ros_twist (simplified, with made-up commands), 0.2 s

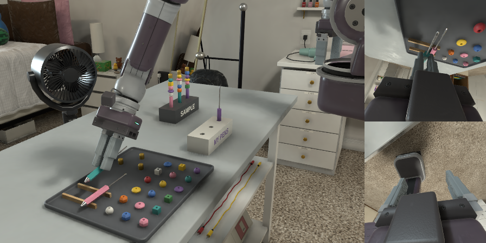R 313 -270 997, 0 0 -100, 0 -100 0, 94. L 464 477 848, -9 56 -83, -95 -31 -10, 12. Base. Camera -163 826 1206, 68 -65 -35, -69 -72 -1

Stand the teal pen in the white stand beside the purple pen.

right_twist: {linear: {x: 0.000, y: 0.000, z: 0.000}, angular: {x: 0.00, y: 0.00, z: 0.00}}
right_gripper: {position: 0.094}
left_twist: {linear: {x: -0.001, y: -0.167, z: 0.072}, angular: {x: -0.67, y: -0.20, z: 0.02}}
left_gripper: {position: 0.000}
cmd_vel: {linear: {x: 0.000, y: 0.000}, angular: {z: 0.00}}
